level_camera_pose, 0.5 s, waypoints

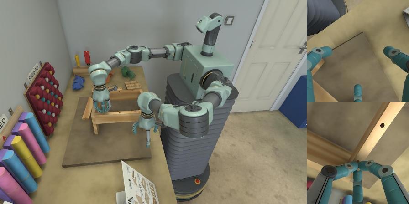R -244 685 760, 0 100 0, 16 0 -99, 2, tips 0 -8 146, 8 5 146, -9 5 146. L 6 736 627, 0 100 0, 16 0 -99, 108, tips 0 62 147, 53 -32 147, -54 -31 147. Base. Camera 900, 4 63 78, 100 -6 0
R439671440500600500516500401002t500500500i500500500m500500500 L502684407500600500516500401108t500500500i500500500m500500500 B500500500

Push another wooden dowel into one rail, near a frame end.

R439673440500600500516500401000t500506497i493496496m508496495 Lm500499500
